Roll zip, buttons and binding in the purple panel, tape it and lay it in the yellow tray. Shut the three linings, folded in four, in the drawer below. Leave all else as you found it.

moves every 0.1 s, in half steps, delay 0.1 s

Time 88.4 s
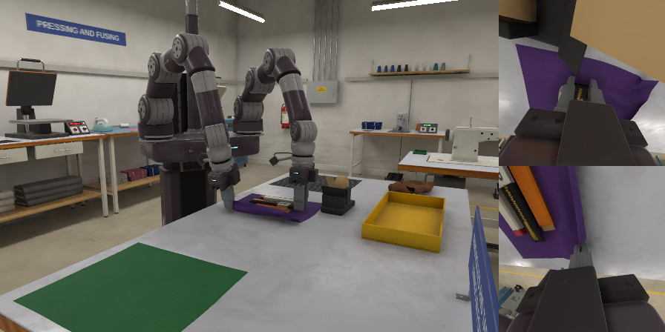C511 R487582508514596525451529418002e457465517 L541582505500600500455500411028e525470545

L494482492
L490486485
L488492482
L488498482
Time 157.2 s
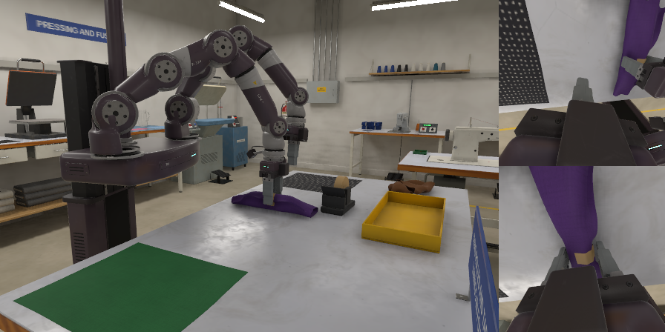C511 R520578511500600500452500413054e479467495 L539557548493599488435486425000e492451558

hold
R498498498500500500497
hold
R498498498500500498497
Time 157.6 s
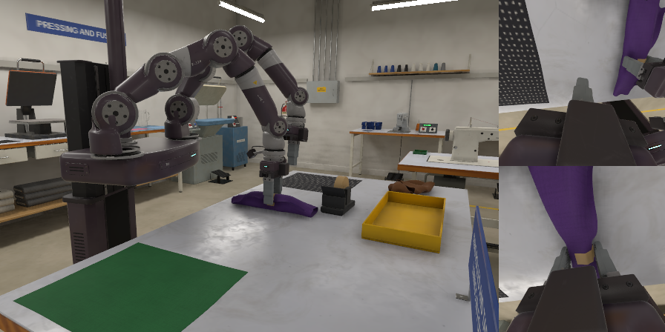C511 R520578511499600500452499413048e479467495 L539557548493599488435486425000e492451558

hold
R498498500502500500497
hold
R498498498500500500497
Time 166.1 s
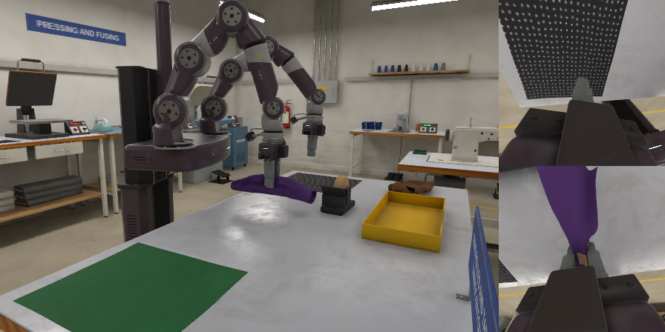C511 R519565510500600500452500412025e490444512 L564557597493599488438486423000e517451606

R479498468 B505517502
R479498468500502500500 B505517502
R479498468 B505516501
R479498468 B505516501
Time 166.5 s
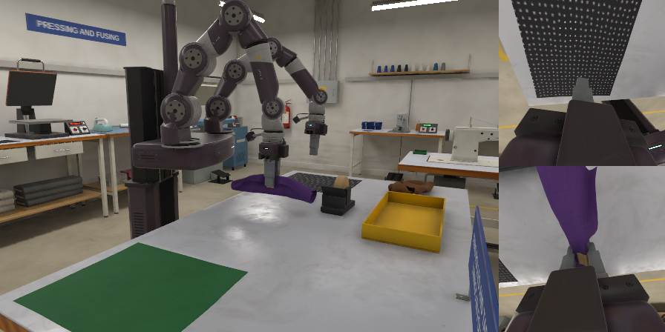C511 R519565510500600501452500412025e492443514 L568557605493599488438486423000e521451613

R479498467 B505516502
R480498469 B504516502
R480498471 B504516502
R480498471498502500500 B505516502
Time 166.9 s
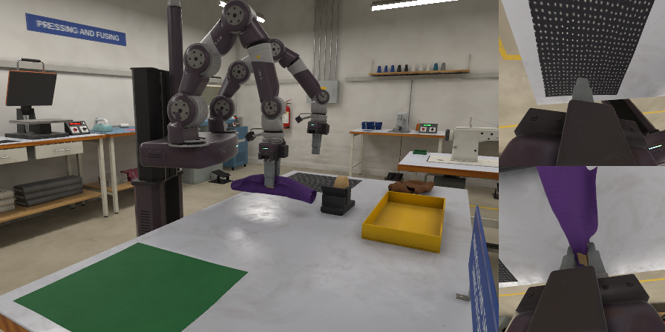C511 R519565510500600501452501412025e493443517 L571557612493599488439486422000e524451620

R482498469 B505516502
R484498469 B505515501
R482498471 B504515501
R480498473 B504514502
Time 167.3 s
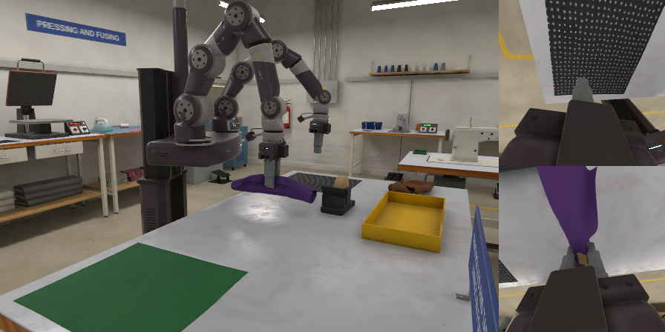C511 R519565510500600500452500412025e495443519 L574557619493599488439486422000e528451626

R480498473 B504514502
R482498473500502500500 B504514501
R484500473 B504514501
R482498475 B504513502
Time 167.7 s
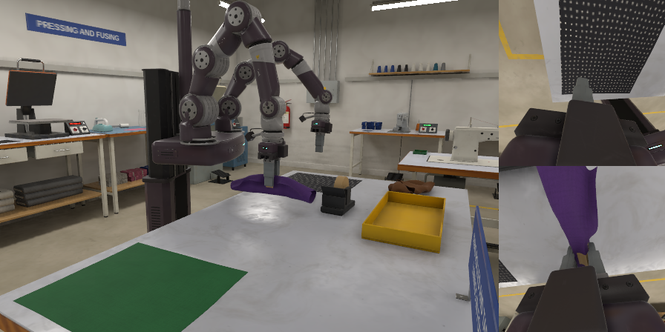C511 R519565510500600500452500412025e496442521 L577557625493599488439486422000e530451633

R483498477 B504513502
R485498477 B504512501
R485498477 B504512501
R485498477 B504511501
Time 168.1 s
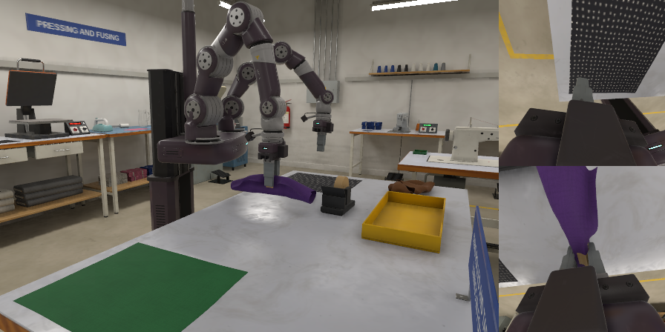C511 R519565510500600500452500412025e497442523 L580557631493599488440486421000e533451638

R487498479 B503511501
R487498481 B503511501
R487498481 B503510501
R489498483500502500500 B503509501
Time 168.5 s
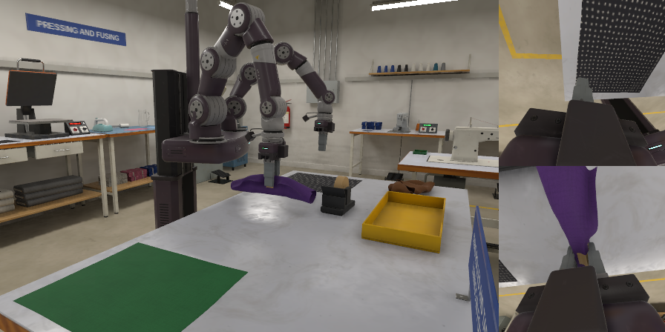C511 R519565510500600500452500412025e498443525 L582557636493599488440486421000e535451643

R489498483 B503509501
R487498485 B502509501
R489498487 B502508501
R489498487 B502507501
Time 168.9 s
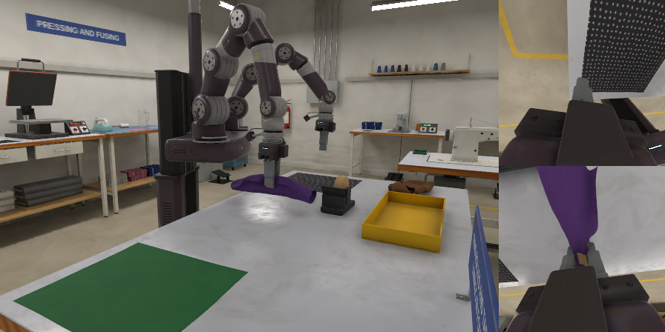C511 R519565510500600500452500412025e499443526 L584557640493599488440486421000e537451647

R489498487 B502507501
R491500488 B502506501
R494498490 B502505500
R494498492 B502505500
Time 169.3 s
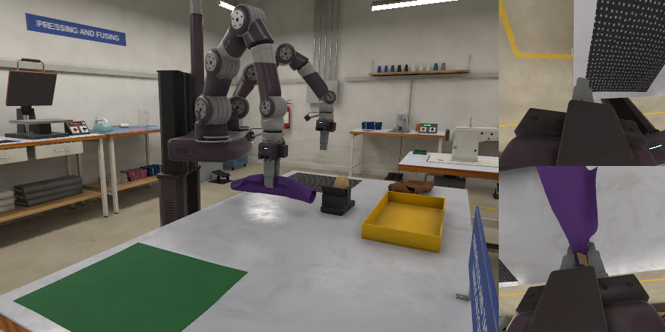C511 R519565510500600500452500412025e500443527 L585557643494599488441486421000e539451650

R494498492 B501505500
R494498494 B501504501
R494498494 B501503501
B501502500
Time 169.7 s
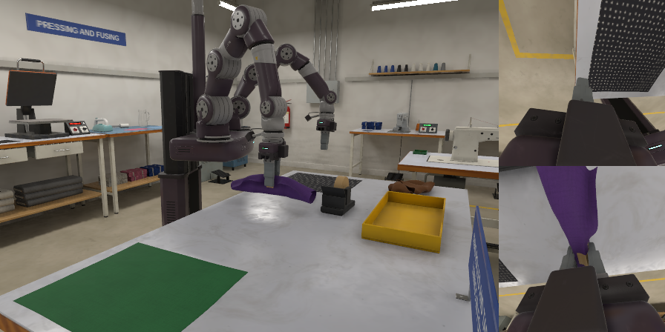C511 R519565510500600500452500412025e500443528 L586557645494599488441486421000e539451652

R496498496 B500502500
hold
hold
hold
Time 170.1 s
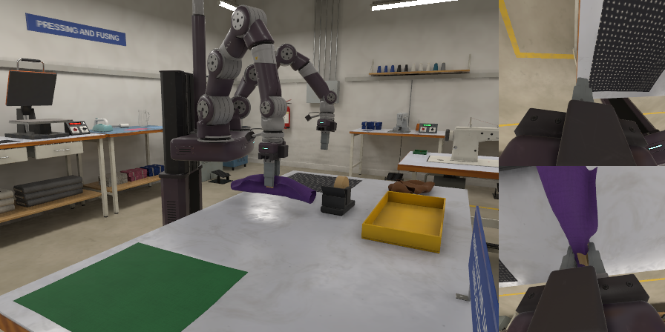C511 R519565510500600500452500412025e500443529 L587557646494599488441486421000e540451653

hold
hold
E488499
E461497
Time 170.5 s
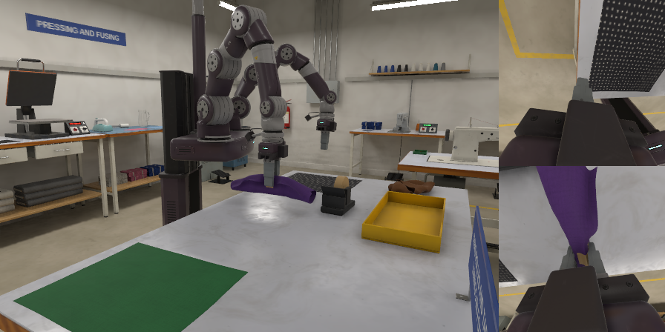C511 R519565510500600500452500412025e500443529 L587557646494599488441487421000e540451653

E428494
E403491
E396491
E409492
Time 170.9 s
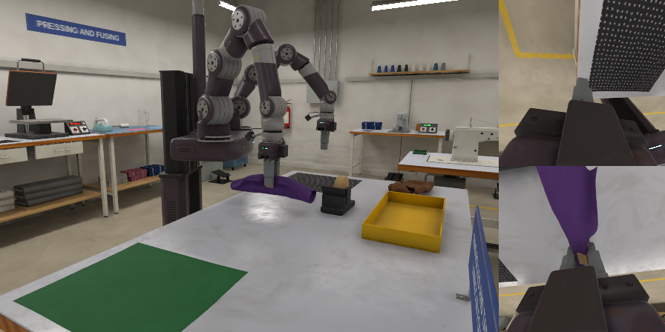C511 R519565510500600500452500412025e500443529 L586557646494599488441487421000e540451653

E440495
hold
hold
hold
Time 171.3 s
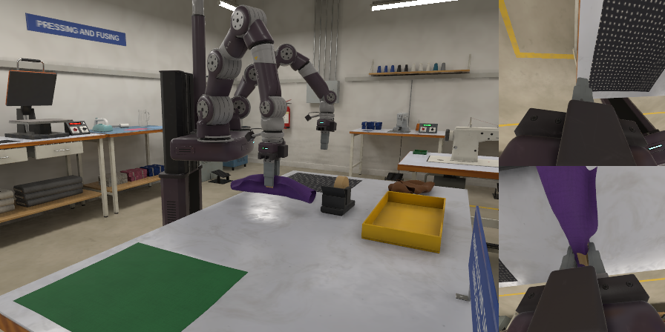C511 R519565510500600500452500412025e500443529 L586557646494599488441487421000e540451653

hold
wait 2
R503474500500506500500
R508450497499514498500
R510442497499522498500
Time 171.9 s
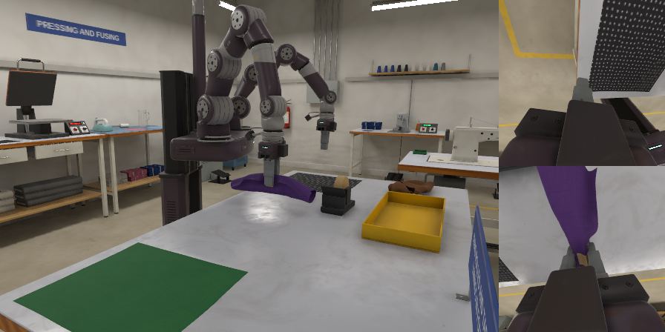C511 R519563510500600500451500413025e499442530 L587557646494599488441487421000e540451653

R510444497500528500500
R516444496500530500500
R525448494500530500500
R536456492501530502500
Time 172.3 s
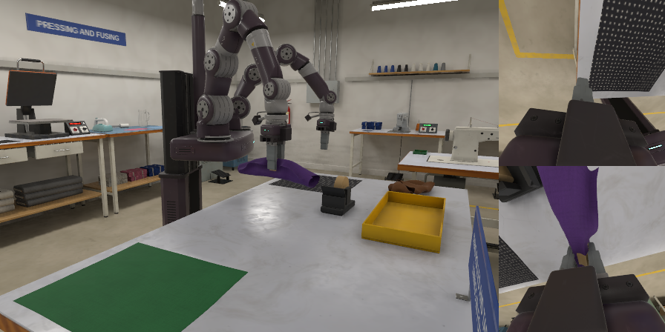C511 R522550509500600499435500424025e493436537 L586557646494599488441487421000e540451653

R546464489500530500500
R555472488502530496500
R559480487505528494500
R564486486504530492500
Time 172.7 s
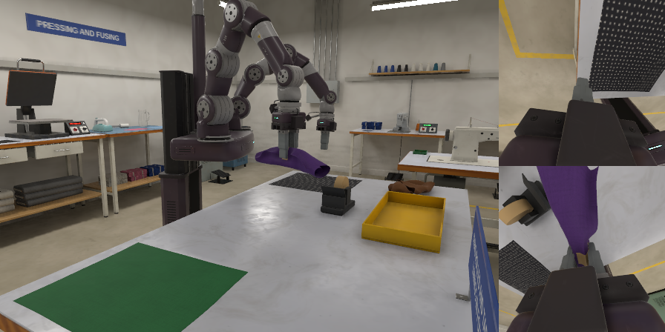C511 R532542507501600500419501442025e494436538 L587557646494599488441487421000e540451653

R567490484504530492500
R570492484504530492500
R570494484501530492500
R572494483500530490500
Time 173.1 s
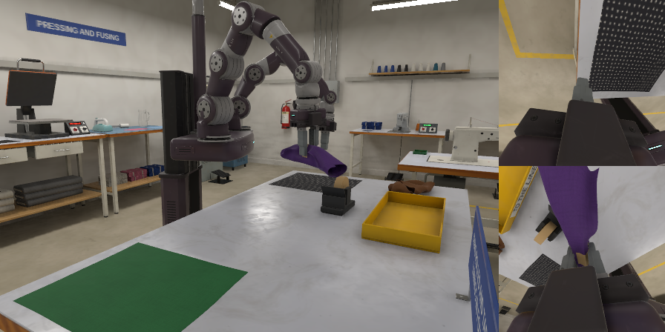C511 R547540503506600503408507462025e501439535 L586557646494599488441487421000e540451653

R572494483502530489500
R572496480500530490500
R572498477500530490500
R573498475500530490500
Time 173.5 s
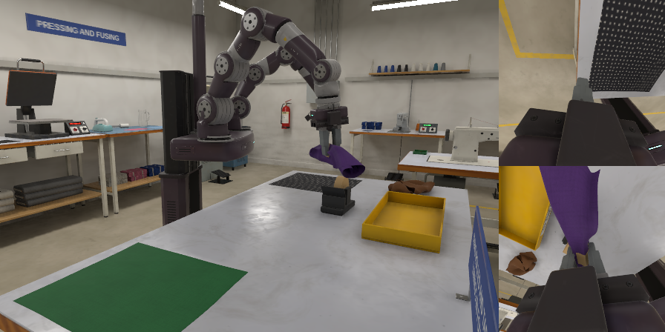C511 R563539499513599502402513484025e509444531 L586557646494599488441487421000e540451653

R570500474500530490500
R570502474499528491500
R569502473497528490500
R566504472497530490500
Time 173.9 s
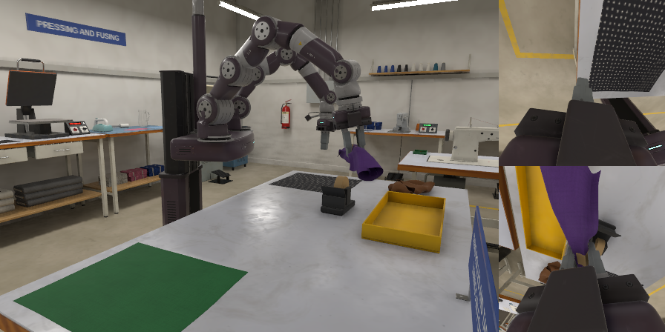C511 R579539494519598499402519506025e517452528 L586557646494599488441487421000e540451653

R563506472496530491500
R563508472496530491500
R562510473496530491500
R557516474495530489500
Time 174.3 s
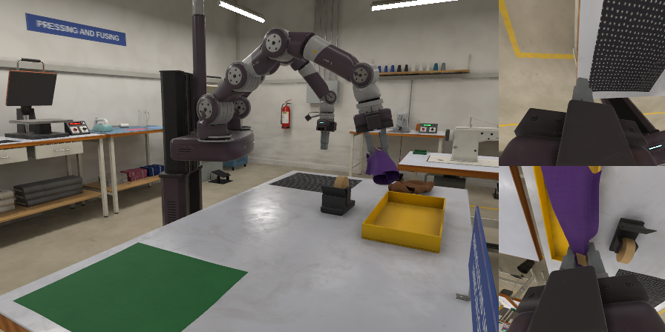C511 R594541487524597493407525528025e525461525 L586557646494599488441487421000e540451653

R551524475496530491500
R542534480496524495500
R531542485498516497500
R519548489498508497500
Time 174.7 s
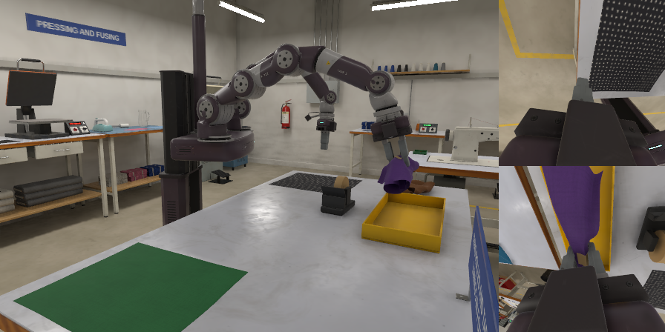C511 R606547482526596486416529546025e533473523 L586557646494599488441487421000e540451653

R508554494
R502556496
R503548498
R502528499
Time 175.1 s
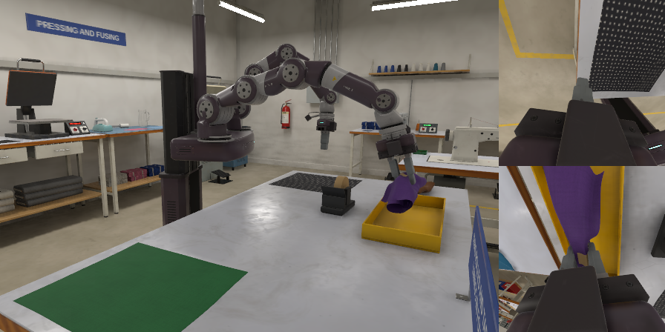C511 R609558480526595484418530549025e536482522 L586557646494599488441487421000e540451653

hold
hold
hold
hold
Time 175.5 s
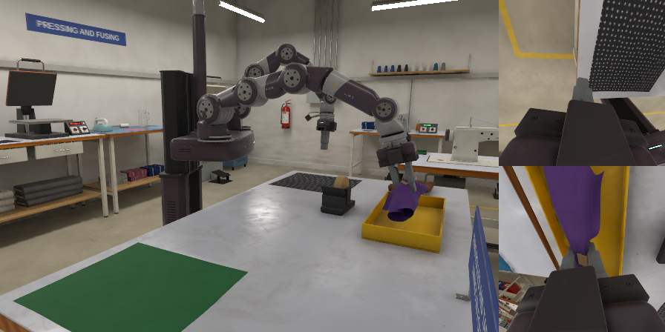C511 R609562480526595484419531549025e537485521 L587557646494599488441487421000e540451653

hold
R498496504
hold
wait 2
R500522503501500502500
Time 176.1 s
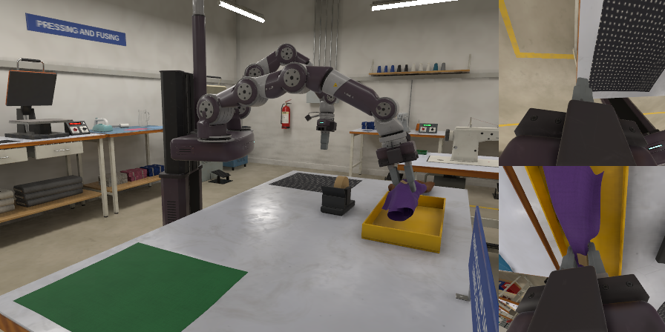C511 R609562480527595484419531549025e537484522 L586557646494599488441487421000e540451653

R502548503502500503500
R502554503502500506500
R500544503502500506500
R497534502504500505500
